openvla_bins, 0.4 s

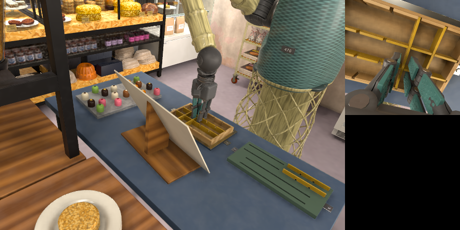R 107 -2 1041, -9 83 54, -70 -44 56, 18. Camera 586, 10 -84 -54

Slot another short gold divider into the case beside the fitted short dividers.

129 121 123 128 127 127 41
